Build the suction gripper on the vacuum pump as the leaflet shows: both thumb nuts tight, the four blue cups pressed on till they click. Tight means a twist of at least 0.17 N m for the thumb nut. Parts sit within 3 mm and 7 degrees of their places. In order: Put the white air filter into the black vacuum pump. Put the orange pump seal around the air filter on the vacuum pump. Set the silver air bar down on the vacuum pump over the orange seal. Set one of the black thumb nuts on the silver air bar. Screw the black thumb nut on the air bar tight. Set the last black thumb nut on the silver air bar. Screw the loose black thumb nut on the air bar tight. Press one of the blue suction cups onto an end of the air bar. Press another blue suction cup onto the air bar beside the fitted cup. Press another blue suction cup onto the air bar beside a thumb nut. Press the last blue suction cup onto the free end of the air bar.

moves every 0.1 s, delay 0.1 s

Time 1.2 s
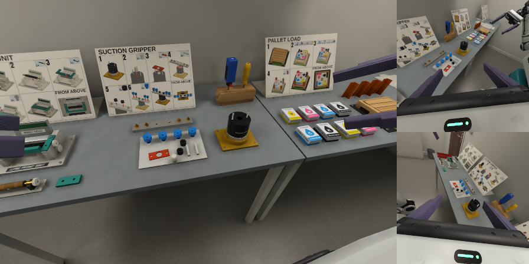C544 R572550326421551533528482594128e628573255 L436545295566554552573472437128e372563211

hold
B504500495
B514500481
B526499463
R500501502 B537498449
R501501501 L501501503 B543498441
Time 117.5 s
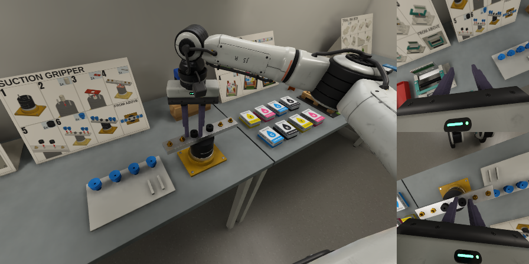C544 R497598348500600499400499490030e567540322 L372581287486584553597500525055e374527176

hold
hold
R500500500500500500486
hold
hold
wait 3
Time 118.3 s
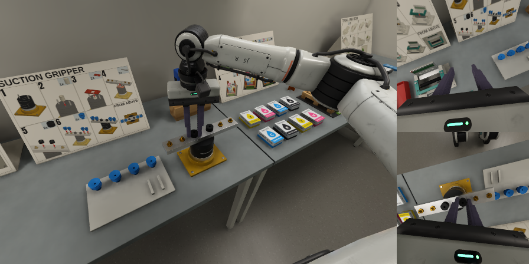C544 R497598348500600500401500487022e567539322 L372581287486584553597500525055e374527176

R499500500500505500492
R498500500499525500500e500497501
R498500500499544500500
R499500500500551500500
R499500500500552500500
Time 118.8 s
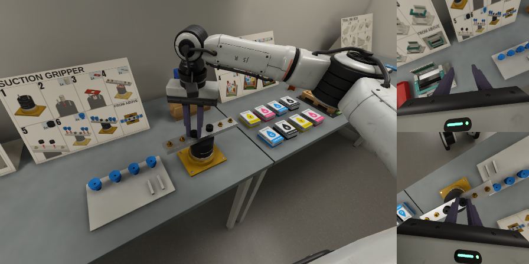C544 R497598348500600499402500522022e567539322 L372581287486584553597500525055e374527176

R499500500500553500500
R499500500499552500500
R499500500499552500500
R500500499499552500500
R500500499499552500500
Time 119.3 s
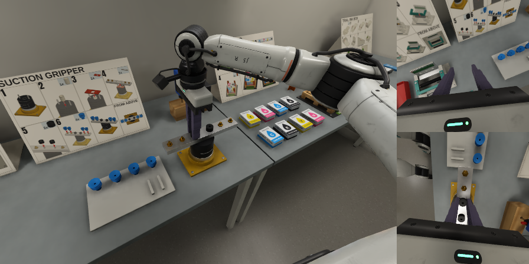C544 R497598348500600500466500594022e567539322 L372581287486584553597500525055e374527176

R500500499499552500500
R500500499499552500500
R500500498499552500500
R500500498499552500500
R499500498499552500500e500497501
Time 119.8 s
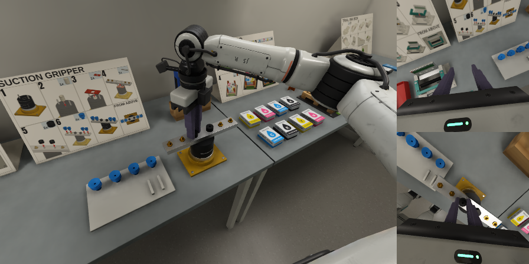C544 R497598348500600500561500579022e567540322 L372581286486584553597500525055e374527176

R499500498499552500500
R499500498499552500500
R499500498499552500500
R499500497499552501500
R499500497499552501500
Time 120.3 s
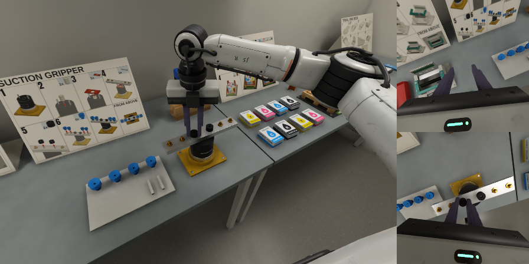C544 R497598348500600500600500491022e567539322 L372581286486584553597500525055e374527176

R498500498499551501500
R498500498499546501500
R498500498499540501500
R498500498499534501500
R498500498499528501500
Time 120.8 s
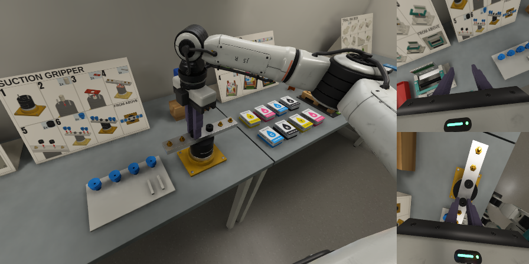C544 R497598348500600500555500417022e567539322 L372581287486584553597500525055e374527176

R498500498499521501500
R498500499499515500500
R498500499499509500500
R499500499
hold
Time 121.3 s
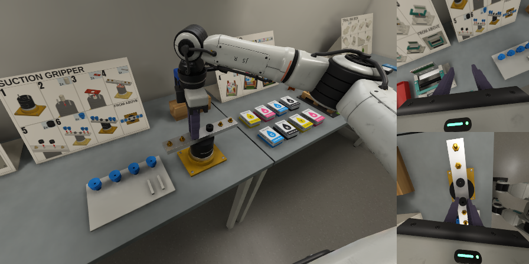C544 R497598348500600499524499403023e566540322 L372581287486584553597500525055e374527176

hold
hold
R499500499500500501515
hold
hold
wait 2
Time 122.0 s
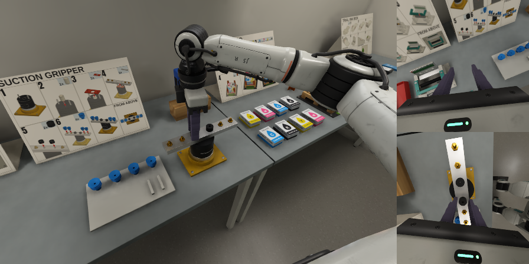C544 R496598348499600499523500403038e567540322 L372581287486584553597500525055e374527176

hold
hold
hold
R501492500500500500508
R500484500500499499500
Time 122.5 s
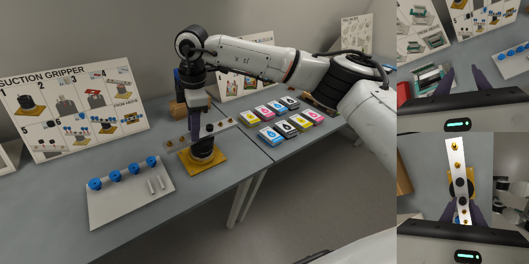C544 R496598348499600499524499403038e567540322 L372581287486584553597500525055e374527176

R495479499501493497500
R488478497501485495500
R480485496502478493500
R474494495504475492500
R471499494506473492500
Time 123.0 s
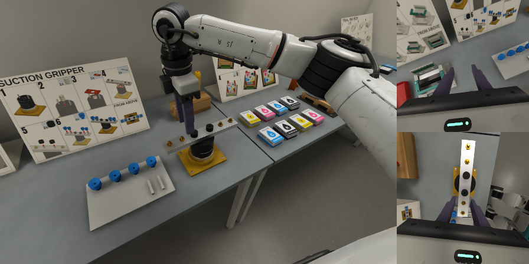C544 R490588346508600503548499412046e558534322 L372581287486584553597500525055e374527176

R470502494506473493500
R470506495507473494500
R470509495507473495500
R470511495508473495500
R472514496508473496500
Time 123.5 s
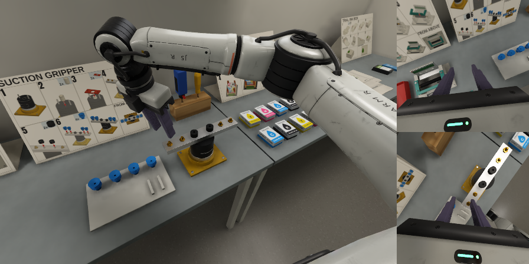C544 R474591343514597521585499448046e540531320 L372581287486584553597500525055e374527176

R475519497508473497500
R478523498509473499500
R483527499509473500500
R488529500509473500500
R491528501508475501500
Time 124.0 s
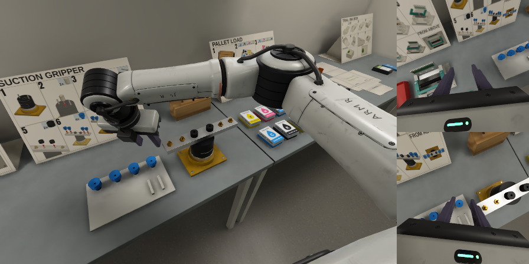C544 R462603342502591542600499497046e535535318 L372581287486584553597500525055e374527176

R494526500507478501500
R497522500504487501500
R499516500502495501500
R500508500
Re499496500
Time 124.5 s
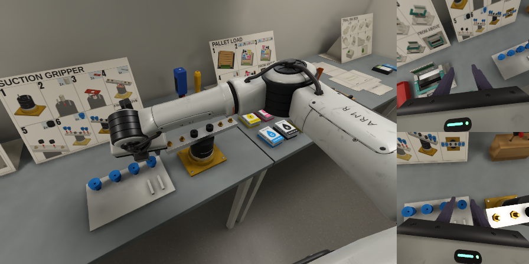C544 R459615342488586549597499525046e540541320 L372581287486584553597500525055e374527176

hold
hold
R500501499
hold
R500500500
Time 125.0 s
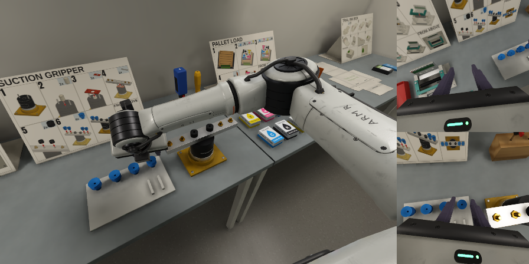C544 R459615342488586549597500524046e540540320 L372581287486584553597500525055e374527176

hold
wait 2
R499508500
R499516501
R500518500
R500515500
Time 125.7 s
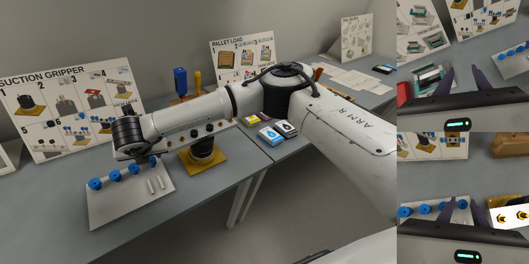C544 R459620342488587549597500524046e539542320 L372581287486584553597500525055e374527176

R500512500
R500509500
R500505500
hold
hold
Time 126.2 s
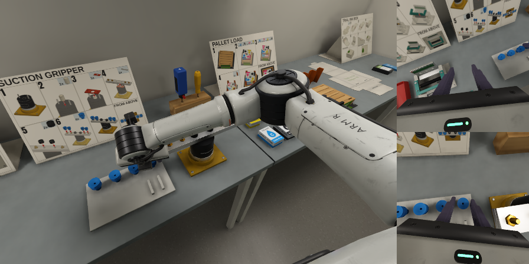C544 R459625342488586549597500524046e539545319 L372581287486584553597500525055e374527176

hold
hold
R500500500500500500460
R500500500500500500460
R500500500500500500460
hold
R500500500500500500466
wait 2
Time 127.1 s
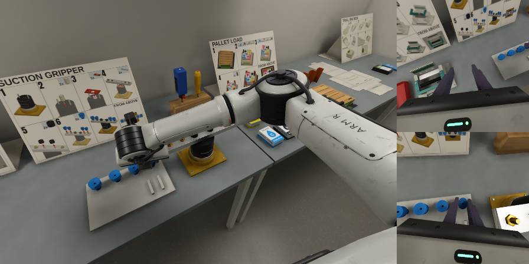C544 R459625342488586549597500524026e539545319 L372581287486584553597500525055e374527176

hold
hold
hold
hold
R500492500
R500481500
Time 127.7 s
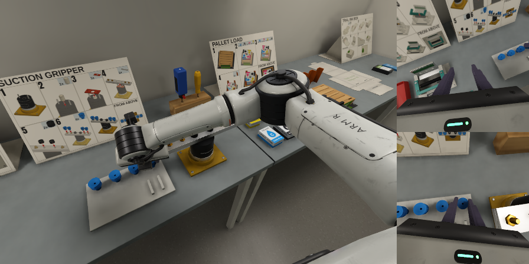C544 R459625342488586549597500524030e539545319 L372581287486584553597500525055e374527176

R501467501
R502457501
R507453502
R513453504
R522458508
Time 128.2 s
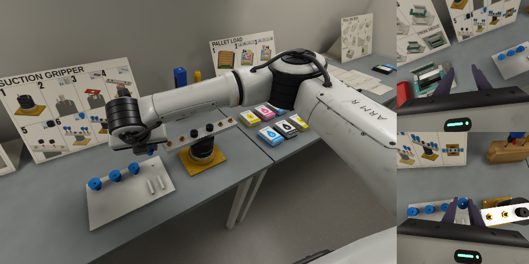C544 R460606343488586549597500525031e542536321 L372581287486584553597500525055e374527176

R530464512
R537471514e538483501
R542478515e542486499
R544483517
R545487517
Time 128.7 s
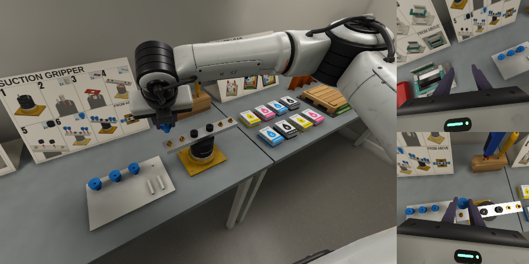C544 R478587349487586549597500525031e561526321 L372581287486584553597500525055e374527176

R546490517
R546492517
R547494517
R547497518
R547499518e540503482
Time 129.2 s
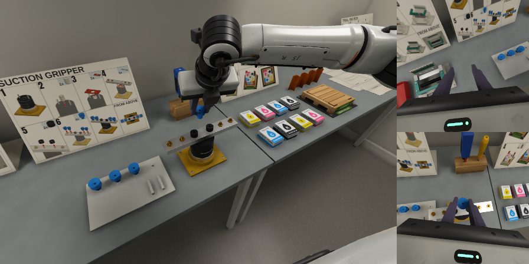C544 R504582359488586549597500525031e587526316 L372581287486584553597500525055e374527176

R546503517
R540509514
R532515511
R518516507
R506515502
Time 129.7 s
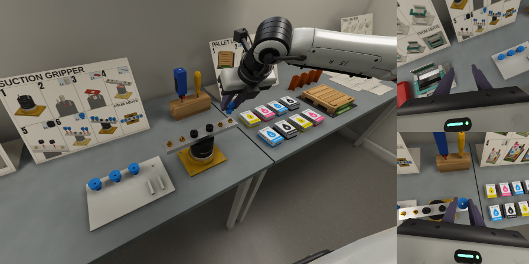C544 R526585367488587548597500525031e605531307 L372581287486584553597500525055e374527176

R500509500
hold
hold
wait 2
R500501500
R500502500
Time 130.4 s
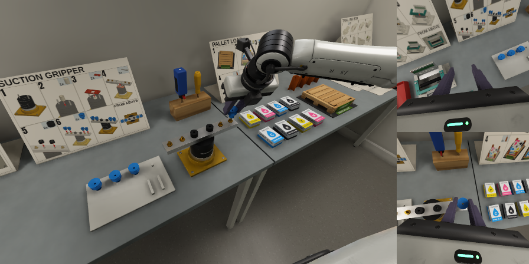C544 R528589368488587549597500525031e606532307 L372581287486584553597500525055e374527176

R499503500
R499504500
R500505500
R500505500
R500505500
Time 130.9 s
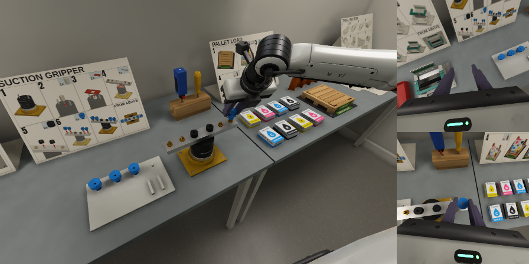C544 R528591368488587549597500524031e605533307 L372581287486584553597500525055e374527176

R500505500
R500505500
R500505500
R501506500
R501508500
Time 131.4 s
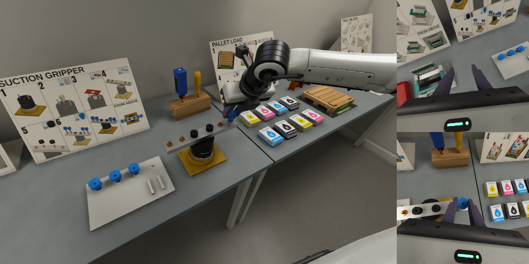C544 R527593368488586549597500525031e606534307 L372581287486584553597500525055e374527176

R501510500
R501512500
R501513500
hold
hold
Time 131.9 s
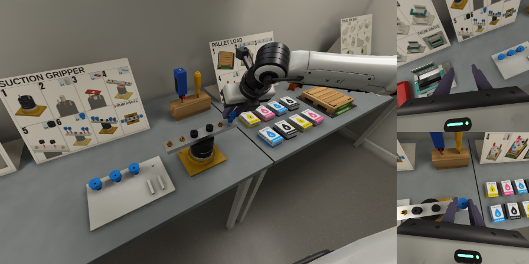C544 R528594368487586550597500525031e606534307 L372581287486584553597500525055e374527177

R501509501
R500505501
R500501501
R500498500
R500497501
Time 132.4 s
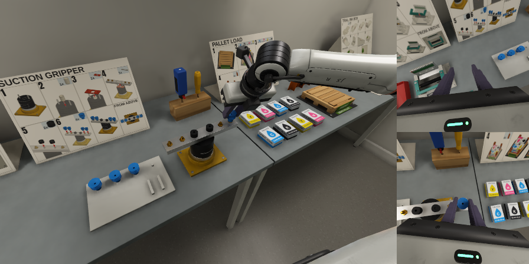C544 R528593368487586549597500525031e606534307 L372581287486584553597500525055e374527176

hold
hold
hold
R500500500500500500500
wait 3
R500500500500500500515
hold
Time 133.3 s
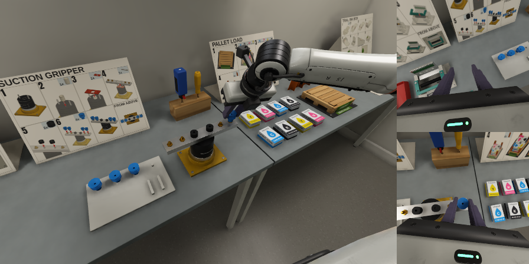C544 R528593368487587548597501525031e606534307 L372581287486584553597500525055e374527176

hold
hold
hold
hold
R500491500501500499500
R498481499
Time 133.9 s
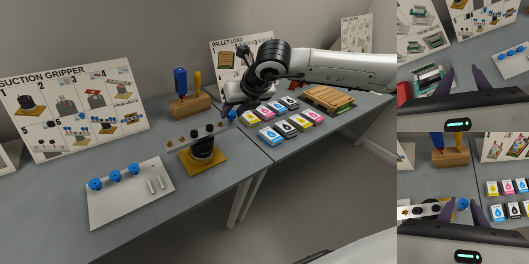C544 R528593368487587548597501524046e606534307 L372581287486584553597500525055e374527176

R487477495500497500500
R475478491500494500500
R463486486500493500500
R455494482500491499500
R451499480500490499500e470493516
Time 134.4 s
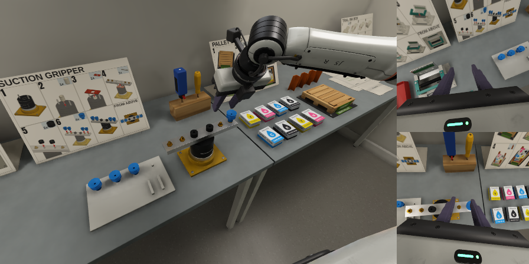C544 R518583364484586548595500532046e600530310 L372581287486584553597500525055e374527176

R450501480500490500500e467493515
R450504481500490501500e466498514
R451507481500490501500e467499512
R452510481500490500500
R452512481500490500500
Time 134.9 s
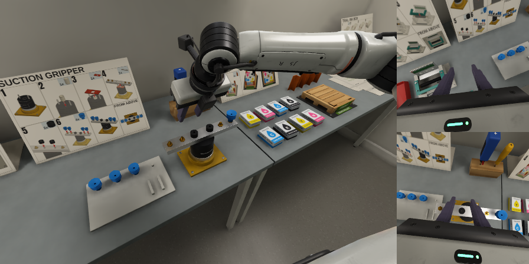C544 R490584353476586544587499549046e582528318 L372581287486584553597500525055e374527176

R453515481500490501500
R454518481500490501500
R455520482500490500500
R456522482501490500500
R458526483501490501500
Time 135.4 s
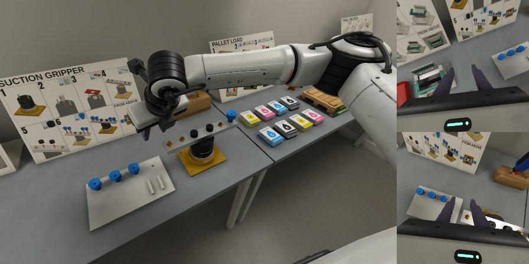C544 R464593343469587539576499565046e560532322 L372581286486584553597500525055e374527176

R462529484500490501500e469513498
R470534488500490500500
R480535492500492500500
R491528496500495501500
R498519499
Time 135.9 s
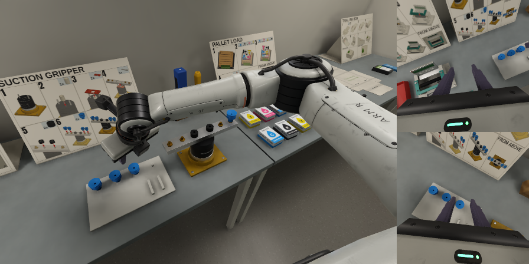C544 R446610335463587533564498577046e545541321 L372581287486584553597500525055e374527176

R500509500
R500503500
hold
hold
hold
hold
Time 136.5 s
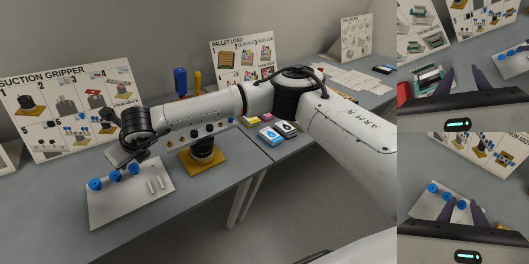C544 R445615335461586532562499578046e545544321 L372581287486584553597500525055e374527176

R500508499
R500516498
R500518499
R500514500500499501500
R500511499
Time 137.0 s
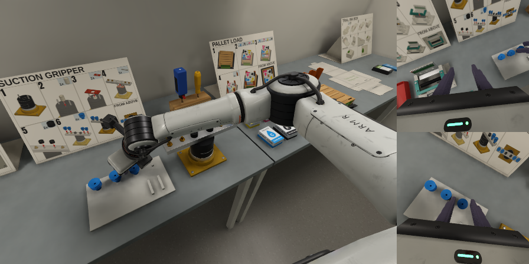C544 R445622334461586532562499578046e544547321 L372581287486584553597500525055e374527176

R500509500
hold
R500502500
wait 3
R500500500500500500460
R500500500500500500460
R500500500500500500460
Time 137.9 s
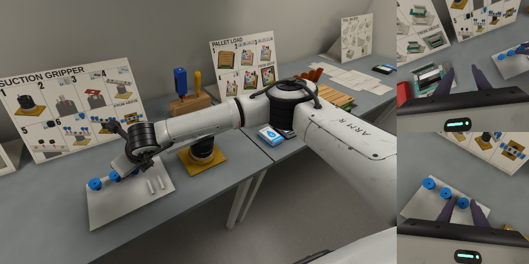C544 R445625334460586532562500579046e545550320 L372581287486584553597500525055e374527176

hold
R500500500500500500467
hold
hold
hold
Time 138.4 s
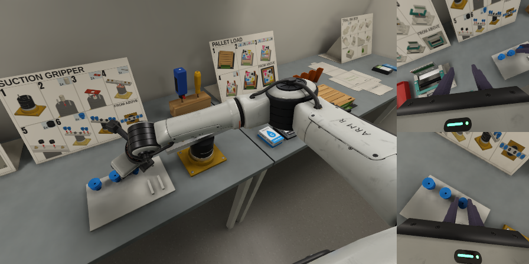C544 R445625334460586532562500579026e545550320 L372581287486584553597500525055e374527176

hold
hold
hold
hold
hold
R500491500
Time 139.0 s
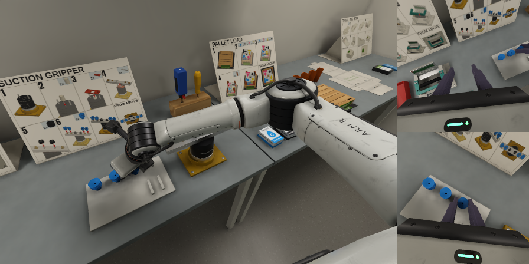C544 R445625334460586532562500579031e545550320 L372581287486584553597500525055e374527176

R501480500
R503467501500496500500
R506457502500492500500e514475504
R514455505499491500500e523472504 Le501497500
R522457508499491500500
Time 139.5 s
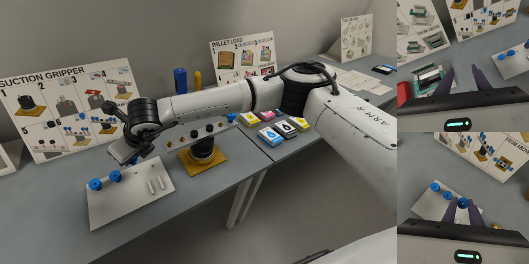C544 R447609335458586529555500583031e549543322 L372582287486584553597500525055e374527176

R530463511500490500500
R535467513500490500500
R539473514500490499500
R541477515500491499500
R542480516499491500500
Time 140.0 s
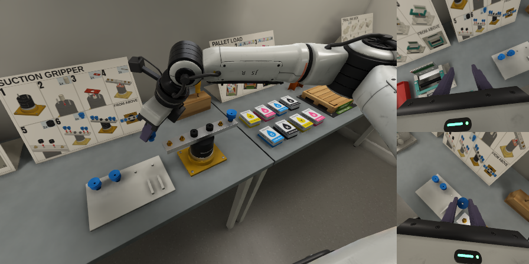C544 R466589341453586520539499592031e570532321 L372581287486584553597500525055e375525176

R544483517499490500500
R546487517500490499500
R546490517500491499500
R546494517500491499500e531502486
R547497517500490500500e527502486 Le499503500
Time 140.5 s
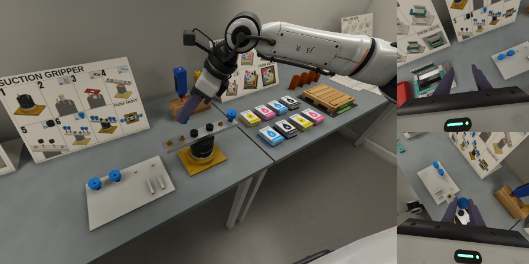C544 R490581351450586511522500598031e591533315 L372581287486584553597500525055e375525176

R547500518500490500500
R546503517500490499500
R541509515500491499500
R533515512500493500500
R518517507500496500500
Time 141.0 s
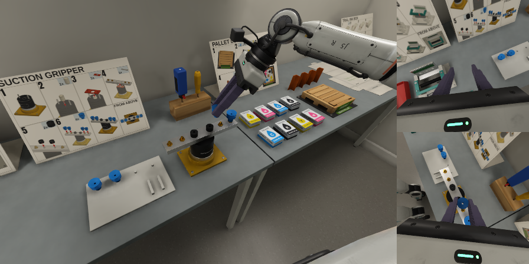C544 R515584360449586502504500600031e603536308 L372581287486584553597500525055e374526176

R505515502
R500509500501500499500
hold
hold
hold
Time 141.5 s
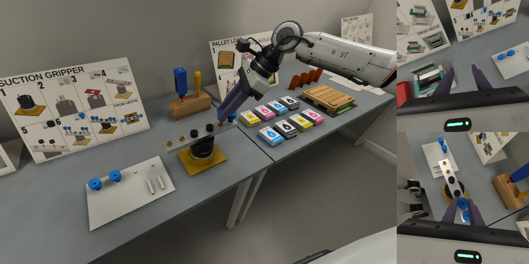C544 R518589361449586501501500600031e605539307 L372581287486584553597500525055e374526176

R500500500
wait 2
R500501500
R499502500
R499504500
R499505500
R500505500
R500505500
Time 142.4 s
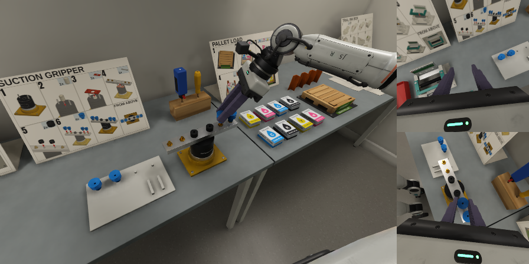C544 R517590361449586501502500600031e605539307 L372581287486584553597500525055e374526176

R500505500
R500505500
R500505500
R500505500
R501506500
